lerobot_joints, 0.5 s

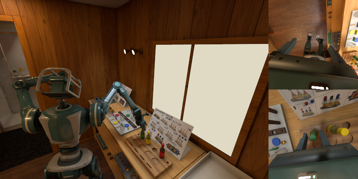R joints 121 25 102 126 -76 -52 -94, 131 -601 158, 15 -31 -94, -91 -43 0, 40. L joints 136 30 -104 94 -50 98 -119, 400 116 435, 0 0 -100, 0 -100 0, 110. Torso joints 467. Base. Camera -795 -366 893, 93 -15 -34, -16 -99 0
{"right_j1.pos": 121.4, "right_j2.pos": 25.2, "right_j3.pos": 102.4, "right_j4.pos": 125.6, "right_j5.pos": -75.9, "right_j6.pos": -52.2, "right_j7.pos": -94.3, "right_grip.pos": 36, "left_j1.pos": 136.3, "left_j2.pos": 30.3, "left_j3.pos": -104.4, "left_j4.pos": 94.0, "left_j5.pos": -50.1, "left_j6.pos": 97.8, "left_j7.pos": -118.5, "left_grip.pos": 100, "t1.pos": 466.9, "forward.pos": 0.0, "left.pos": 0.0, "turn_left.pos": 0.0}

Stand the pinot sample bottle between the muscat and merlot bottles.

{"right_j1.pos": 123.4, "right_j2.pos": 14.6, "right_j3.pos": 95.2, "right_j4.pos": 123.6, "right_j5.pos": -89.6, "right_j6.pos": -55.8, "right_j7.pos": -77.9, "right_grip.pos": 36, "left_j1.pos": 136.3, "left_j2.pos": 30.1, "left_j3.pos": -104.4, "left_j4.pos": 93.9, "left_j5.pos": -50.1, "left_j6.pos": 97.8, "left_j7.pos": -118.5, "left_grip.pos": 100, "t1.pos": 466.8, "forward.pos": 0.1, "left.pos": 0.1, "turn_left.pos": 0.0}
